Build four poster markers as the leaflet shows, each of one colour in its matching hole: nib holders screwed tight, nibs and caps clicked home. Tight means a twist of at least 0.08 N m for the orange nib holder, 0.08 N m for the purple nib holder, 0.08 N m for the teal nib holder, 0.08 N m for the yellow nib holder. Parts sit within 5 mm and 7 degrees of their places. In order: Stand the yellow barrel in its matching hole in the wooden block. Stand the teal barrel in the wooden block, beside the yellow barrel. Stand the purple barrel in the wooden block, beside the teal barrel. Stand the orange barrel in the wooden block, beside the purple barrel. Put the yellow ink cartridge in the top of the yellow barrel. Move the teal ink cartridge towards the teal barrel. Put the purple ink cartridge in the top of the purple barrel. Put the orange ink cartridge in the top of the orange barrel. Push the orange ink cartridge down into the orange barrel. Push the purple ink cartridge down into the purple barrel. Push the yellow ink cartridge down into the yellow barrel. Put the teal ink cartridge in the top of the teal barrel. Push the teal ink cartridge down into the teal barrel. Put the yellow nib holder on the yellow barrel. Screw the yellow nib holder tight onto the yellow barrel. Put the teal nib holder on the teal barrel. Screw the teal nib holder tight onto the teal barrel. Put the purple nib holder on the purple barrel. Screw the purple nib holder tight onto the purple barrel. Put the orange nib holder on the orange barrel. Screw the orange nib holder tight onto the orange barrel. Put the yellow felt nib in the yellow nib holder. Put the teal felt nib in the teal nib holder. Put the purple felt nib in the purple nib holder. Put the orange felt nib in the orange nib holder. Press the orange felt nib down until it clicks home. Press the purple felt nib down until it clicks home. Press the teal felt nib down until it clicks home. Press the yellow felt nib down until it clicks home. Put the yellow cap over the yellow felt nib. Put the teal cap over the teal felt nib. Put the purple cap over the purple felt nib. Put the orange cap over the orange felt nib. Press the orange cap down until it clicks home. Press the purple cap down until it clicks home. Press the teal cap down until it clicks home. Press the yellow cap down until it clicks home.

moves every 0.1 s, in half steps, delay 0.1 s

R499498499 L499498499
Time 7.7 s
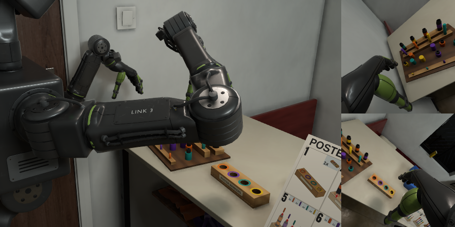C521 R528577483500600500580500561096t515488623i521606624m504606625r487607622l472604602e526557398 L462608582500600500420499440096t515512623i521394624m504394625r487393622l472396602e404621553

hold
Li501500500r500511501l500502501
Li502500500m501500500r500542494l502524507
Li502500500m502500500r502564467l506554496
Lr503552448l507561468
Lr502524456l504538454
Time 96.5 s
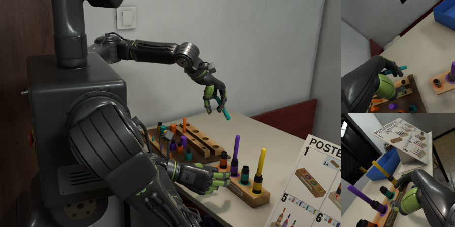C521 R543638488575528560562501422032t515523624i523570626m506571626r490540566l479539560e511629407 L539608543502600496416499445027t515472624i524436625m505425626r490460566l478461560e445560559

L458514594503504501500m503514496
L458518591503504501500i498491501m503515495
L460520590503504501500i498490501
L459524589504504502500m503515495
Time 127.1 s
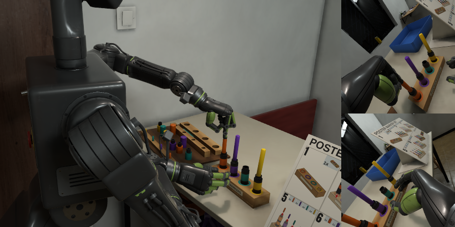C521 R543638488575528560562501422032t515523624i523570626m506571626r490540566l479539560e511629408 L550625520525596488405527514000t521457580i518456623m506456574r490460566l477462560e447569559

L496564501t500499500
L496562501i499500500
L496552501i500501499
hold
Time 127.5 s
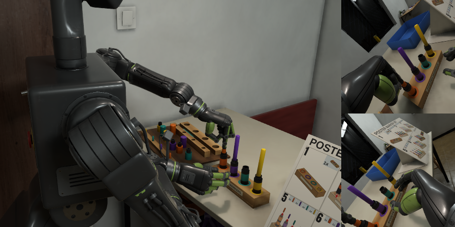C521 R543638488575528560562501422032t515523624i523570626m506571626r490540566l479539560e511629408 L550633520526596488405527514000t521456580i518455623m506456574r490460566l477462560e448572558

L493524500
L494506502e503490501
L497476499502500506500i499500500
L501440494501504504500i500499500
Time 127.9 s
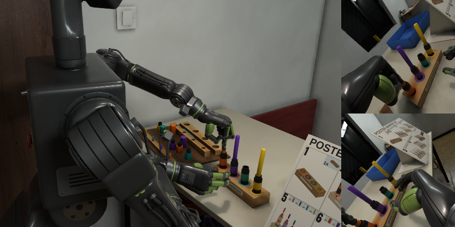C521 R543638488575528560562501422032t515523624i523570626m506571626r490540566l479539560e511629408 L549632520524597489404525514000t521457580i518456623m506456574r490460566l477462560e448570558

L510412479500506500500
L514406464500506500500
L522418451500508500500
L531438445500508500500
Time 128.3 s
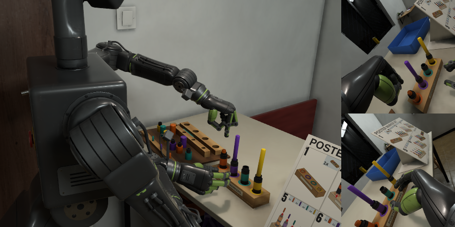C521 R543638488575528560562501422032t515523624i523570626m506571626r490540566l479539560e511629408 L552615515522597488405524518000t521457580i518456623m506456574r490460566l477462560e451563558

L526470453
L516500470500502500500e528496495
L506512484500502500500
hold
